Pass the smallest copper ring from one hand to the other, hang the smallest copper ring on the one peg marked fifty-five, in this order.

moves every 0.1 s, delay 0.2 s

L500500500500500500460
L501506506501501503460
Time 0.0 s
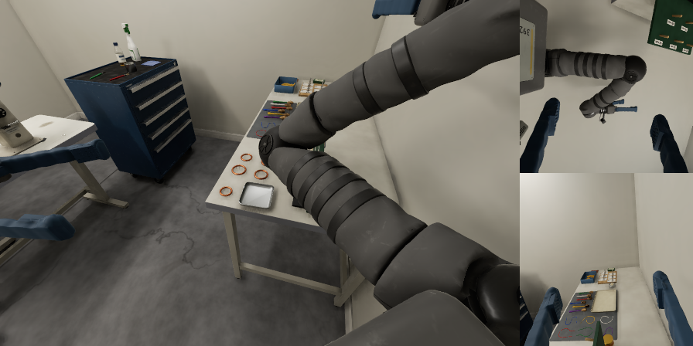C542 R575508370515507599599497485124e513564332 L447548293597507524476497597124e385619239

L503515516503502507460
L506527529505503512500
L508537540507504516460
L509544548508504520460
L510548552509504522460e489475520
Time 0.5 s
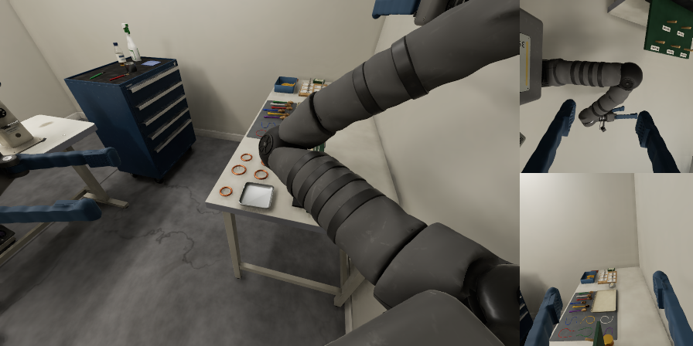C542 R575508370516507599599497485124e513564332 L448555300596516521480491598084e382615241

L510551554509504523460
L510551554509505523500
L510552555510505523460
L510552555510505524481
L510552556510504524500
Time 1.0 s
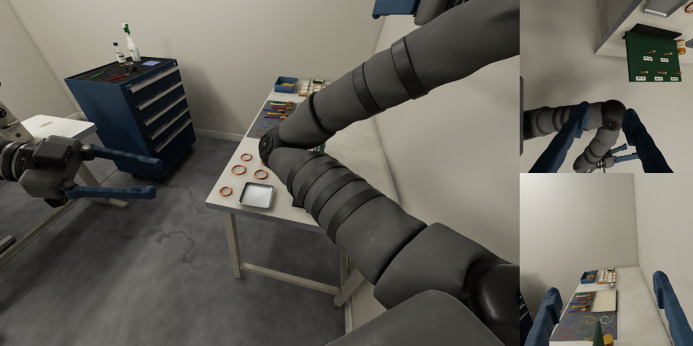C542 R575508370516507599599497485124e513564332 L452572319591538518491476597036e379607248

L509551556510504524500e510476533
L509551556510504524500e515478534
L509550556510504524500e519479535
L509550556510505524500
L509550556510505524500
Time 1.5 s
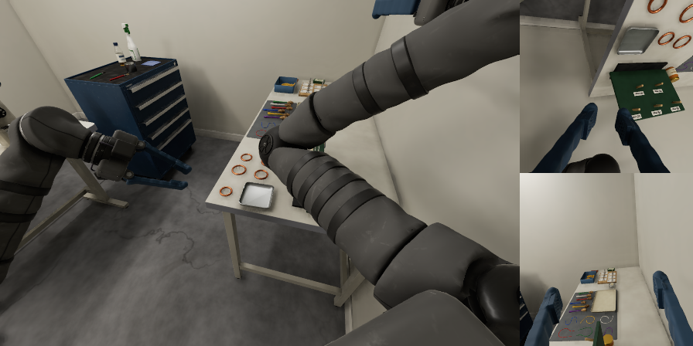C542 R575508370516507599599497485124e513564332 L456593341576562518508464593026e381597260

L509551556510505524500
L509551556511505523500
L509551555511504523500
L509552554511504523500e541492530
L509553551511504524500e544495528
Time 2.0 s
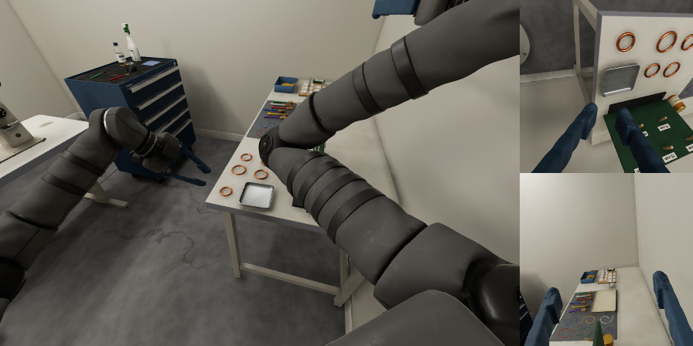C542 R575508370516507599599497485124e513564332 L459615365553582523529457585026e394587277

L509553549510505523500e547498526
L509551544509504521500
L508548538508504517500
L508543530506502513500
L506537523505501508500
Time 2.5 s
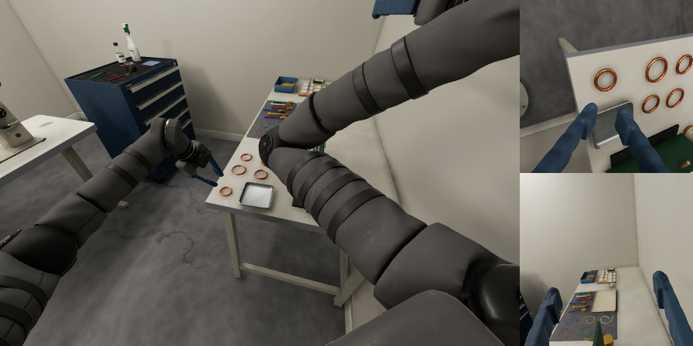C542 R575508370516507599599497485124e513564332 L463636384529591530547459578026e412586287

L505528515
L504517509502500502500
hold
L501502501
hold
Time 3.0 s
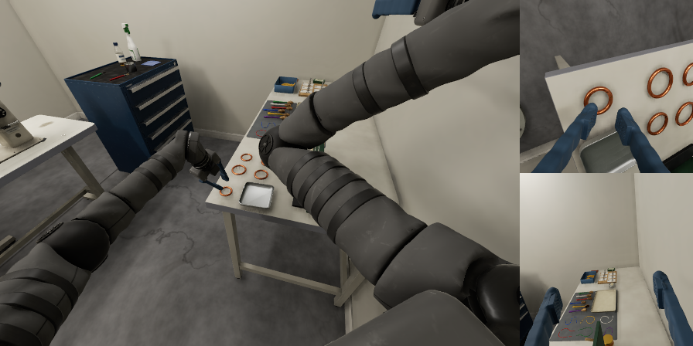C542 R575508370516507599599497485124e513564332 L464646390523591533551459576026e420587290

L500500500
L501502502
L506509509
L511517515
L513522517500501500500
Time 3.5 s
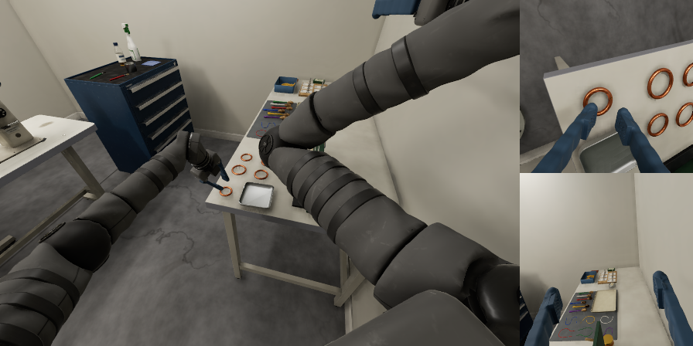C542 R575508370515507599599497485124e513564332 L465647391523591534551459576026e422587290

L511524514
L506522509
L502519504
L497512496
L491506488
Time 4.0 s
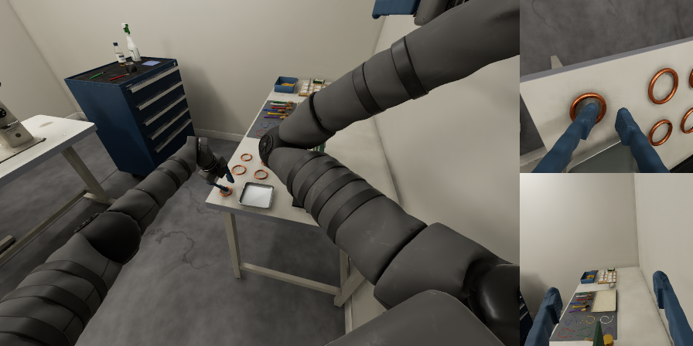C542 R575508370516507599599497485124e513564332 L468655395524591533552459575026e434586293

L485502480
L482501474e452524481
L482502472
L482501473
L484501477
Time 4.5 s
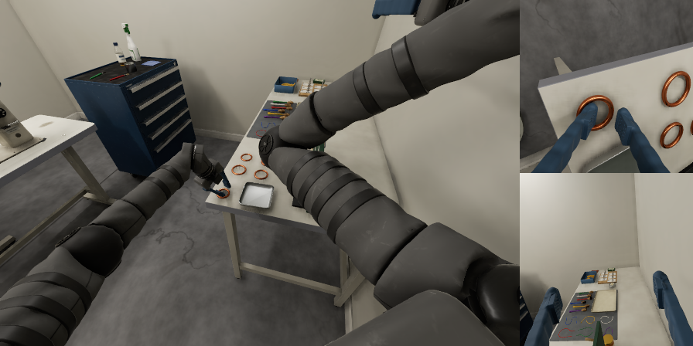C542 R575508370515507599599497485124e513564332 L463657388523591534552459575026e421593287

L487501481
L490501486
L493499490501500499500
L495493493507500495500
L497488494513500491500
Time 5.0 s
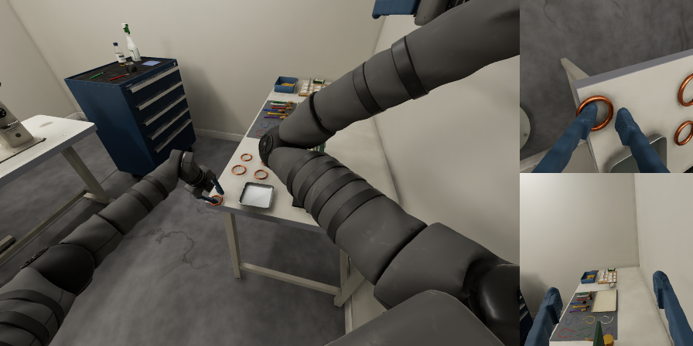C542 R575508370515507599599497485124e513564332 L458657381523591534552459575026e411597282

L495486491518500487500
L493487487520500486500
L490492484521501485500
L489498483521501485500e478544442
L490505485521501485500e488545442
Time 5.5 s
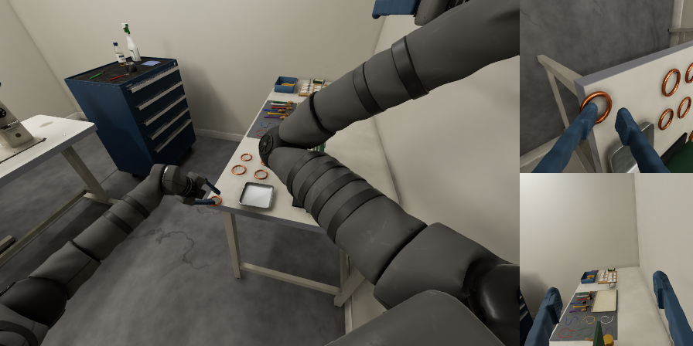C542 R575508370515507599599497485124e513564332 L456653377536577552544437564026e398608267

L492510488521500485500
L495514493521500485500
L498516498522500485500
L502515504522500485500
L503513507520499486500
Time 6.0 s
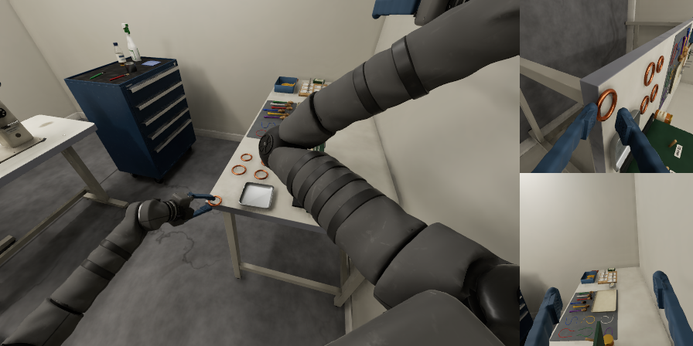C542 R575508370515507599599497485124e513564332 L454656373548555568531416545026e396622250

L502508507514498490500
hold
hold
hold
L500501500501500500500
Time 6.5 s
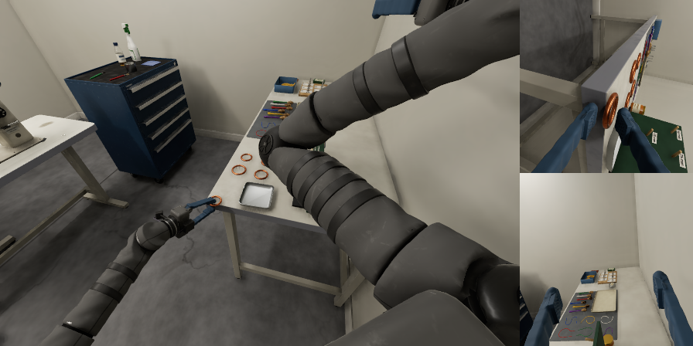C542 R575508370515507599599497485124e513564332 L454660375554531578518405526026e403630242

hold
hold
L500500500
R500500500500500500460 L500500500500500500474
R497503507497496500460
R491508517493490500460
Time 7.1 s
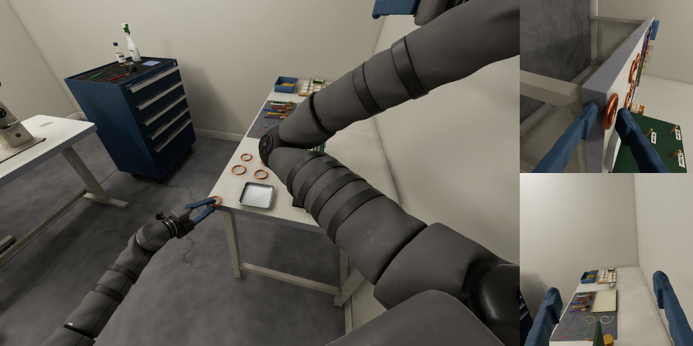C542 R575508370515507599599497485124e513564332 L454660375554531578518405525026e403631242

R486513527489484500500
R482515532486480499469
R480516534485479499500
R479516534485478499500
R479517534485479499500e493447488
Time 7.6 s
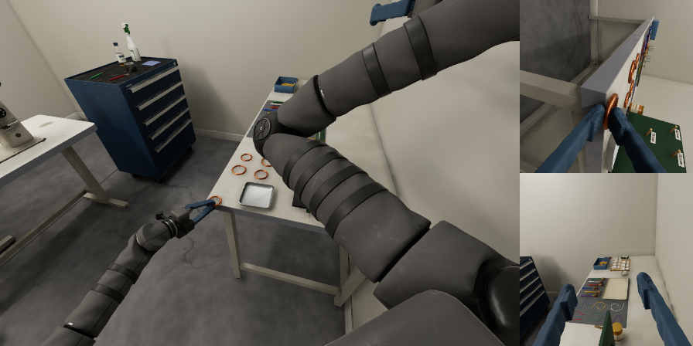C542 R571512378499519598600496502084e510556331 L454660375554531578518405525007e403631242

R479517534485478499500e497445487
R479518533485478499500e502444486 L500494500
R478519532485478499500e508447488 L500483500
R477521529485479499500e512451489 L504467500500501498500
R476523526485479499500e516454490 L509454500499503495500
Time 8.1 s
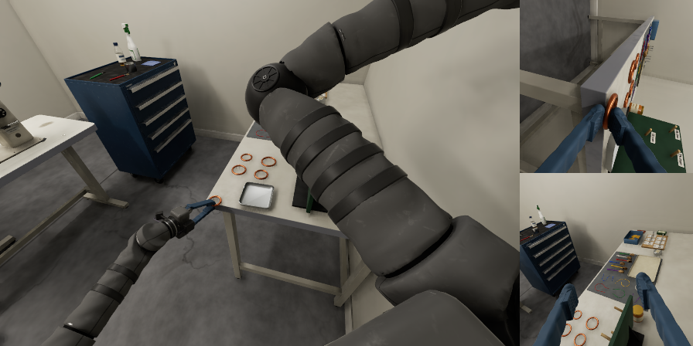C542 R562520393468540586594499535082e508530325 L454658375554531578518405525007e402630242

R475525522485479499500e519456490 L520446500498506490500
R475528518485479499500e522462492 L530444499498510486500
R474530511485479499500e523465493 L538445499498513482500
R474533504485479499500e524469494 L543446499497514480500
R475533496485479499500e525469492 L545446499497514479500
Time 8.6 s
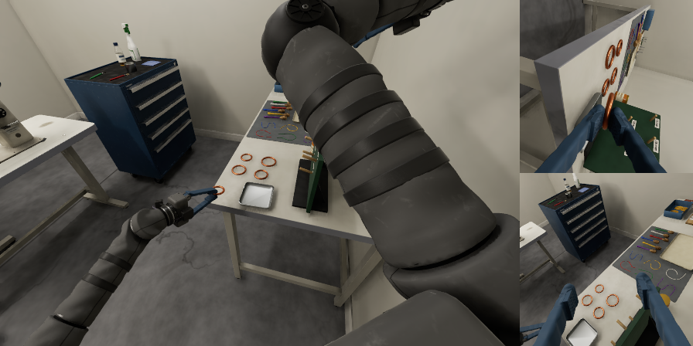C542 R553529401448554566581507558082e514516322 L461641375562526574509404526006e399627245

R475533488485478499500e525472492 L545446498497514479500
R477531481485478499500e527472491 L546446498497514479500
R478530476485478498500e526476493 L546447498497514479500
R480529473485478498500e527479494 L545447499497514479500
R481529472485478498500e528483496 L545446499497514479500
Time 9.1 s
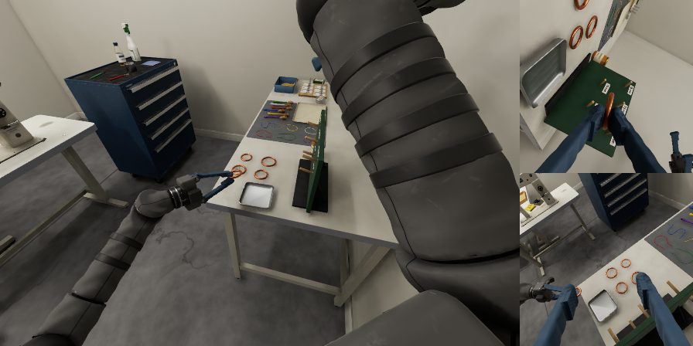C542 R543542398433565535560521577082e524504319 L478620374580509559488406531006e405625254

R481528471485478499500 L545447498497514479500
R482528472485478499500 L545447498497514479500
R481528472485479499500 L544447498497514479500
R480529473485479499500 L544447499497514479500
R479528475487482499500 L543447499497513480500
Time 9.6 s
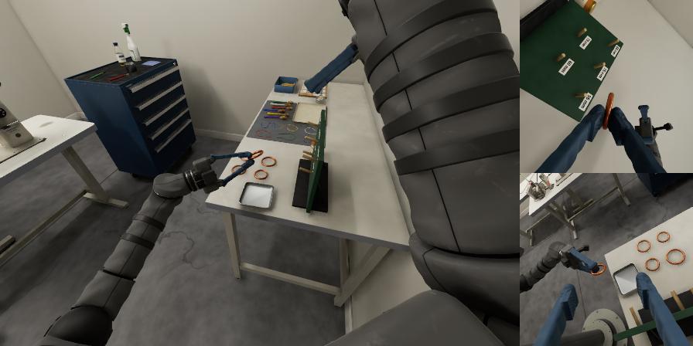C542 R534555386429570496534538586082e535498319 L498597374590484541467415540006e420622267

R479527478490485500500 L542449499497512480500
R479526481493491500500 L538453498498511482500
R479524484496495500500 L534458498498511484500
R481522487 L525468499498508488500
R482519490
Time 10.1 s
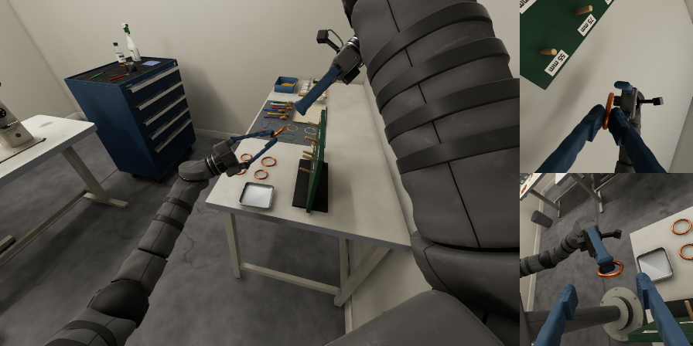C542 R526566377432569474518550585082e535501321 L514577373589462526454427550006e436616276

R485517493 L507492500
R487515494
R490510496 L501499500500500499500
R494506497
R497502499
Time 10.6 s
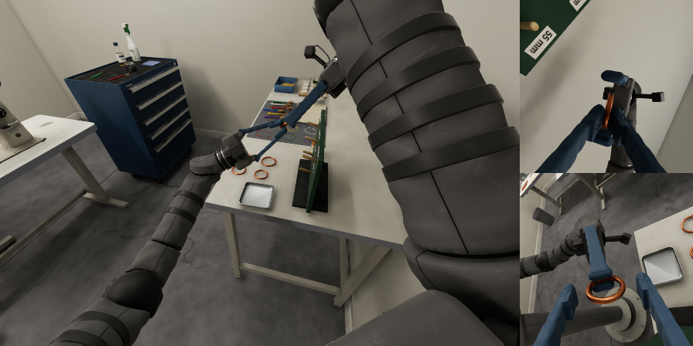C542 R520573374433569473517550585082e528503320 L518573373587457523451430553006e440614278

hold
hold
R500500500500500500460
R500500500500500500460
R500500500500500500460
R500500500500500500460
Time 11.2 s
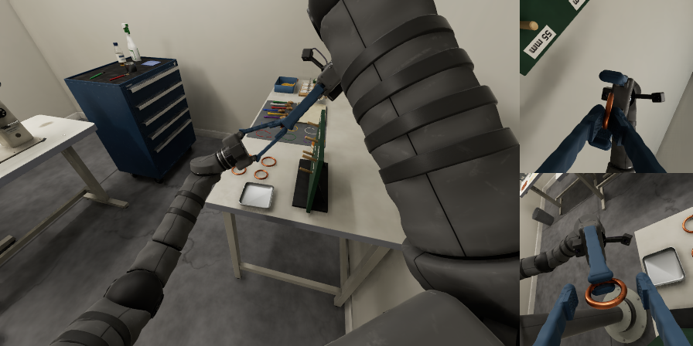C542 R519573374433569473517550585077e527503320 L518573373587456523451431553006e441614278

R500500500500500500460
R500500500500500500490
R500500500500500500490
R500500500500500500490
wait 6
L500500500500500500533
hold
hold
hold
hold
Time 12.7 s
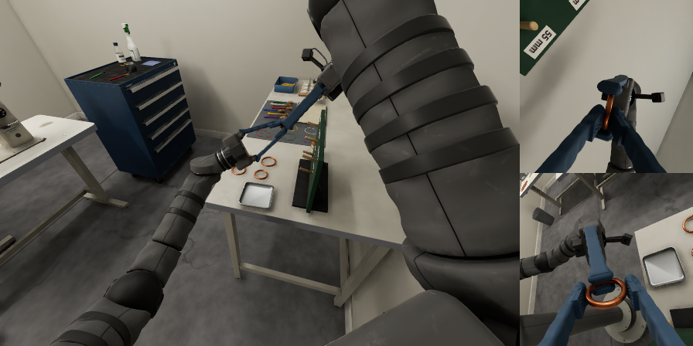C542 R519573374433569473517550585052e527503320 L518573373587456523451431553008e441614278

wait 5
L497502499
L484508494
R500503501501499498500 L470515489
R500514505503498493500 L457520482
R499527509504496487500 L451521476
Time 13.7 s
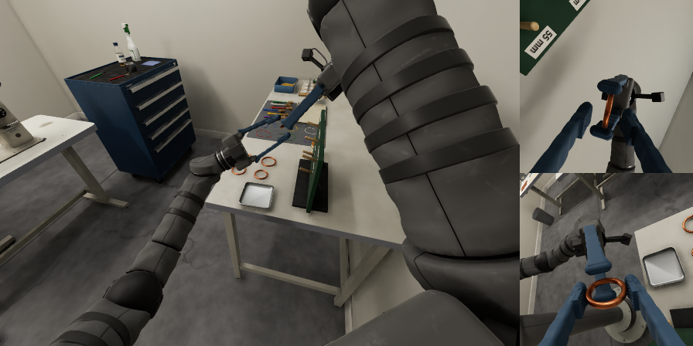C542 R519573374433569473517550585052e527503320 L516574372587456523451431553040e438616276

R499539513506495482500e465531505 L453520473
R499544515507494480500 L458517472
R500547516508494479500 L465513474
R502547516508494478500 L473510478
R505547515508494478500 L483507485
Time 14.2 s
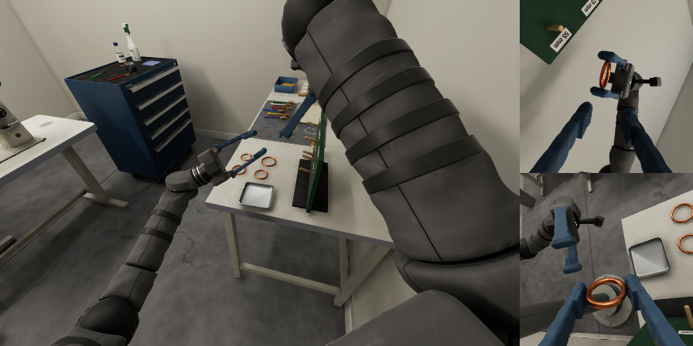C542 R519585378449582474521541589052e515514322 L498581363587456524451431553040e426625265

R510544513508494478500 L491503492
R518534508507495480500
R523523503506496483500 L499500499
R520512500504497488500
hold
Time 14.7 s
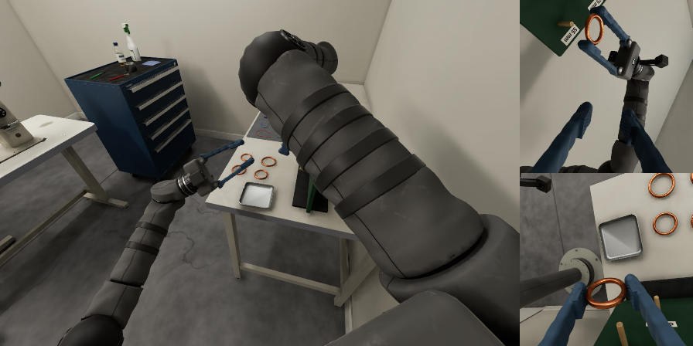C542 R522603383476595480523526594052e504527321 L492584358587456523451431553040e422627262

R505502500501499497500
R501500500
hold
hold
R505502498
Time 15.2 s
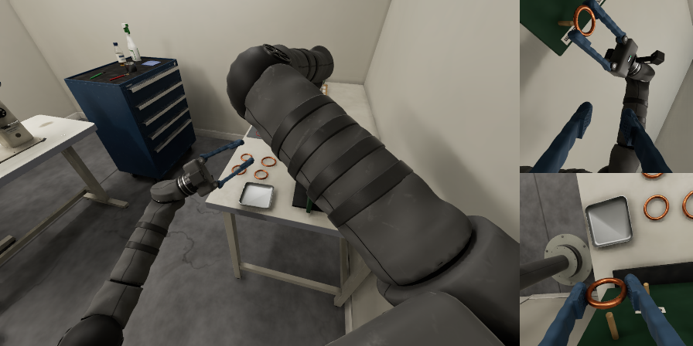C542 R526605383484597483523521595052e502528320 L492584358587456523451431553040e422627262

R514505495
R521508493e508492503
R524509492e510490503
R523508492
R522509492
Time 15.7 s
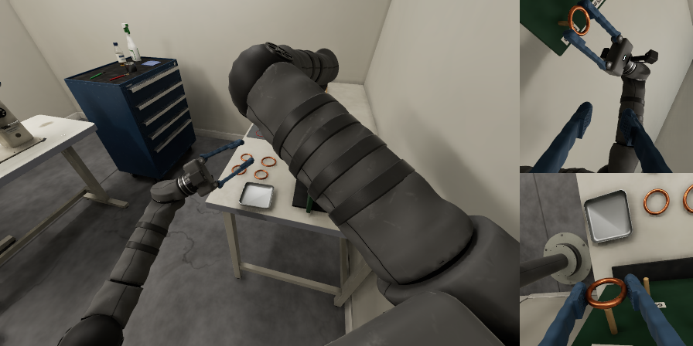C542 R531607381484597483523521595052e503526320 L493584358587456523451431553040e422627262

R518509494
R515510495
R511510497
R508509498
R506507499
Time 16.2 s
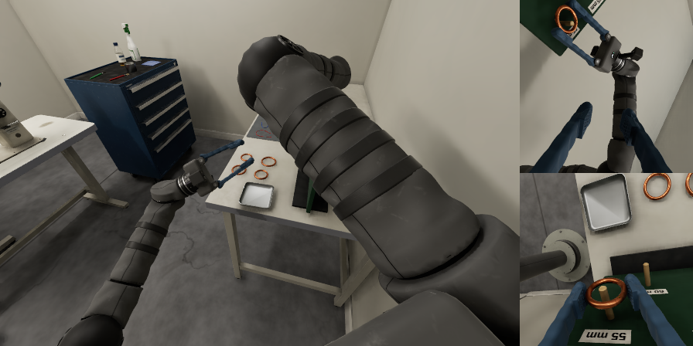C542 R538610379484597483523521595052e506526322 L492584358587456523451431553040e422627262

hold
hold
hold
R500501500500500500533
hold
hold
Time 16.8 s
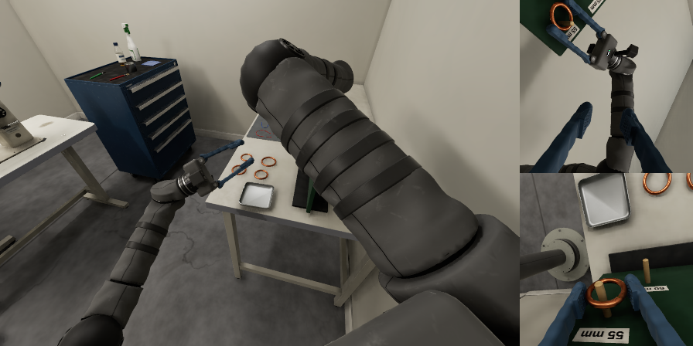C542 R540612379484597483523521595052e506527323 L492584358587456523451431553040e422627262

hold
hold
hold
hold
hold
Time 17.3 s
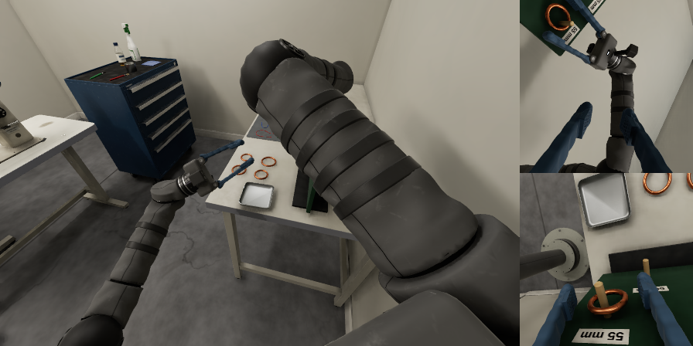C542 R540612379484597483523521595085e506527323 L492584358587456523451431553040e422627262

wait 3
R497494502
R493486504
R487475507
R484467509
R482462509
R482460508
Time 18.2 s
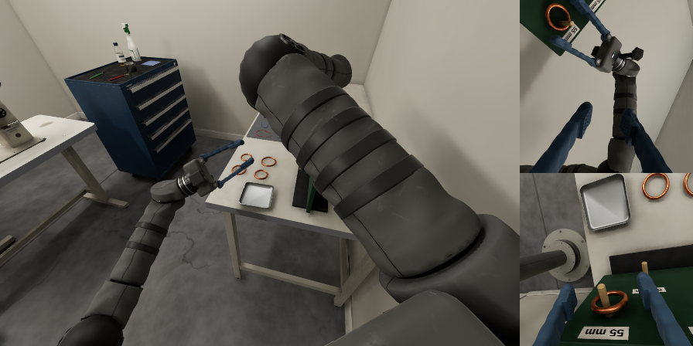C542 R537606380484597483523521595085e506524321 L492584358587456523451431553040e422627262

R483463506
R485467505
R489476504
R493485502
hold
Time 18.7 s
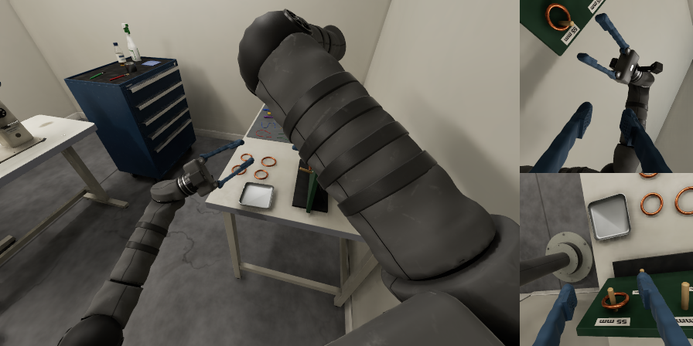C542 R530592383484597483523521595085e507518319 L492584358587456523451431553040e422627262

hold
hold
hold
hold
hold
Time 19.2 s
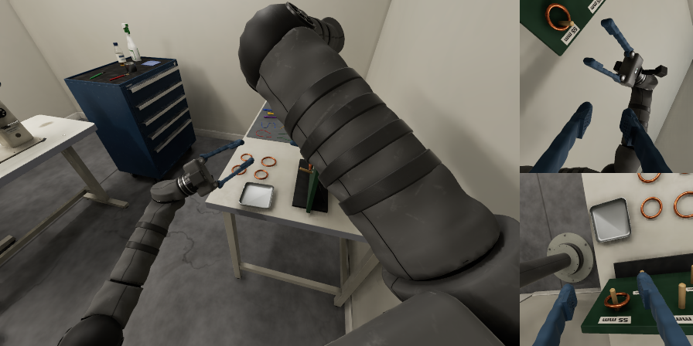C542 R529590383484597483523521595085e507518318 L492584358587456523451431553040e422627262

hold
hold
hold
hold
hold
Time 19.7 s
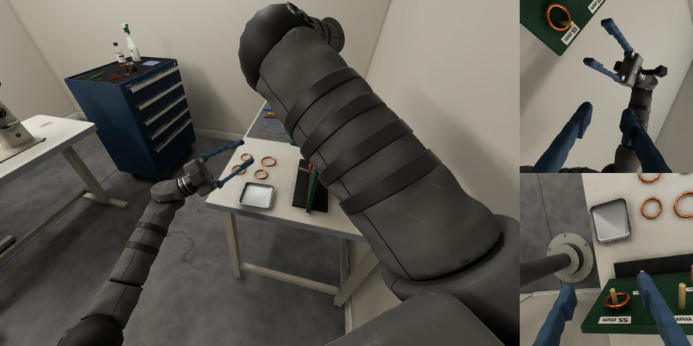C542 R529590383484597483523521595085e507518318 L492584358587456523451431553040e422627262

done
